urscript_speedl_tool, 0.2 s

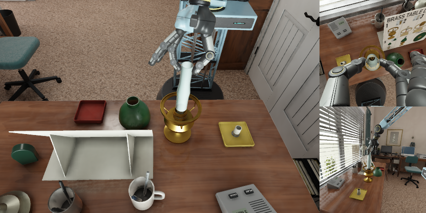R 92 387 517, -12 92 -37, -95 0 30, 31, tips 0 -29 176, 30 107 170, 0 25 178, -30 106 171. Camera 754, 1 75 66, 100 -1 0

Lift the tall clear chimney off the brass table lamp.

speedl(in_tool([0.117, -0.051, -0.109, 0.02, 0.01, -0.04]), a=5)
rq_move(227)
set_thumb([0.000, 0.000, 0.000])
set_index([0.000, -0.027, 0.016])
set_middle([0.000, 0.000, 0.000])
set_ring([0.000, -0.017, 0.008])
